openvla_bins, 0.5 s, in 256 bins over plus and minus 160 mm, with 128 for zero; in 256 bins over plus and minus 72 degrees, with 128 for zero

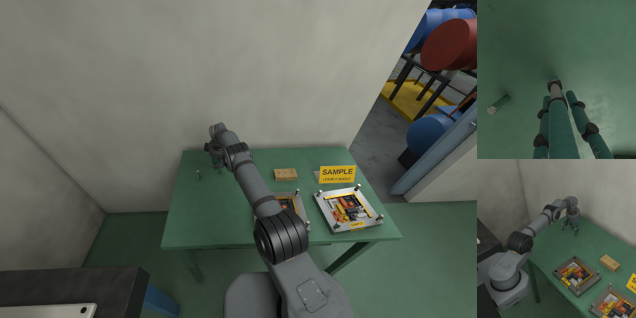R -115 36 1098, -10 51 85, 63 -63 45, 34. Base. Camera 1696, 0 -70 -72

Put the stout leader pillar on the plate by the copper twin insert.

128 130 130 128 128 128 67 128 128 128
